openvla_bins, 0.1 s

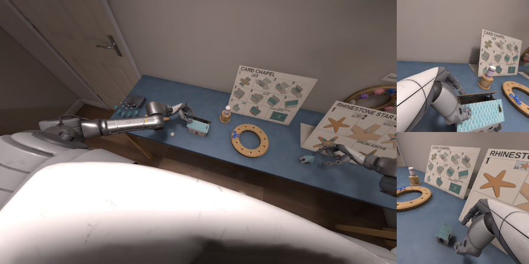R 665 134 709, -47 43 77, 0 -88 48, 29, tips 13 20 134, 16 82 136, 7 48 80, -11 43 71. L -37 -88 805, 68 55 48, -33 82 -48, 18, tips 14 -25 133, 17 -71 134, 7 -47 77, -11 -43 69. Base. Head 18 61. Camera 763, 0 -48 -88

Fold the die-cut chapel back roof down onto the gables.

128 128 128 128 128 128 73 128 128 128 128 128 128 128 128 128 128 128 128 128 129 129 118 125 130 0 128 127 128 128 128 128 128 128 127 128 128 127 128 128 128 128 128
